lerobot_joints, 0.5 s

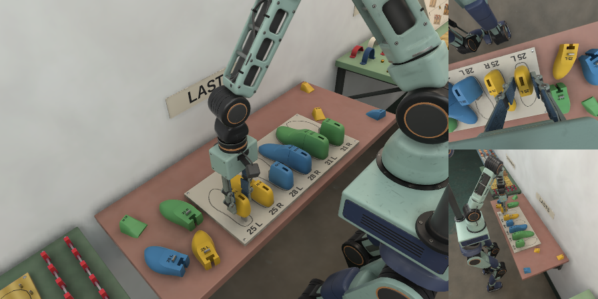R joints -6 33 40 126 -39 34 -105, 320 249 83, 0 0 -100, 0 100 0, 39. Torso joints 376. Base. Camera -107 616 724, 60 -48 -64, -68 -73 -10
{"j1.pos": -5.6, "j2.pos": 33.1, "j3.pos": 40.5, "j4.pos": 126.1, "j5.pos": -39.1, "j6.pos": 34.0, "j7.pos": -104.8, "grip.pos": 28, "t1.pos": 376.4, "forward.pos": 0.0, "left.pos": 0.0, "turn_left.pos": 0.0}

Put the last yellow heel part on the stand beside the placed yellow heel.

{"j1.pos": -6.3, "j2.pos": 33.6, "j3.pos": 39.7, "j4.pos": 126.3, "j5.pos": -39.7, "j6.pos": 33.4, "j7.pos": -103.9, "grip.pos": 18, "t1.pos": 376.4, "forward.pos": -0.2, "left.pos": -0.2, "turn_left.pos": 0.0}
